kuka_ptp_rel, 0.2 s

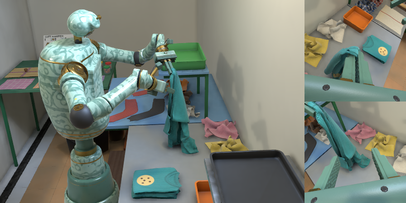R joints 54 75 -41 126 108 -53 9, 456 -214 423, 53 67 -52, 78 -63 -2, 60. L joints 68 28 -47 108 101 -84 26, 491 1 431, 29 -75 -60, -92 -39 4, 3. Torso joints 425. Base. Camera 417 -1736 1027, -2 92 -40, 100 0 -5

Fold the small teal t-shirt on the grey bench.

R: PTP_REL {A1 -7.04, A2 1.12, A3 1.93, A4 -4.24, A5 13.70, A6 3.12, A7 -22.29}
L: PTP_REL {A1 7.84, A2 -0.54, A3 -1.96, A4 -4.76, A5 11.34, A6 -7.67, A7 -2.26}
L: GRIP(6.0)
